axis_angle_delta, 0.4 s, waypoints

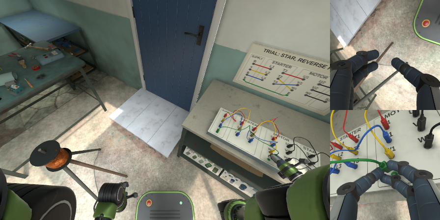R 334 -603 875, 71 -24 -66, -57 -75 -34, 0, tips 0 -10 145, 12 11 147, -12 -2 142. L 192 220 752, 43 7 -90, -89 -16 -44, 21, tips 0 20 145, 12 -19 147, -12 -19 147. Base. Head 0 53. Camera 105 -1 1607, 61 0 -80, 0 -100 0

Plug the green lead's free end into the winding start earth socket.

right position: 0.0 0.0 0.0; rotation: 0.54 0.30 -0.79 0.2; thumb: 0.0 0.9 -0.4; index: 0.0 -2.0 -0.9; middle: 0.0 -0.1 -0.1
left position: 0.0 0.0 0.0; rotation: -0.02 1.00 0.00 0.1; gripper: 2.1; thumb: 0.0 0.0 0.0; index: 0.0 0.0 0.0; middle: 0.0 -0.1 0.0
base: 0.0 0.0 0.0
